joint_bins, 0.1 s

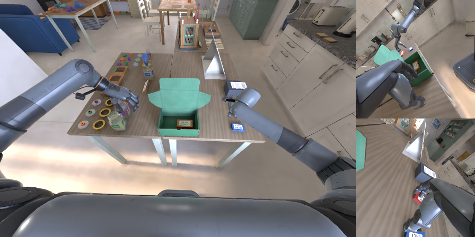R joints 23 57 -40 105 25 -67 67, 605 -305 927, -1 0 -100, 95 -32 -1, 79, tips 17 -1 124, 28 94 125, 6 95 125, -17 95 121. L joints 26 73 -21 110 108 -76 -54, 502 263 1035, 0 -1 -100, -7 100 -1, 52, tips 17 -13 123, 27 -81 125, 6 -81 125, -16 -81 121. Torso joints 737. Base. Head 2 54. Camera 123 2 1482, 59 2 -81, 3 -100 0

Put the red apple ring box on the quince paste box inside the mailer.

134 126 129 110 134 135 120 216 128 128 128 128 128 128 128 128 128 128 128 128 128 128 128 128 128 128 128 137 128 128 128 128 128 128 128 128 128 128 128 128 128 128 128 128 128 128
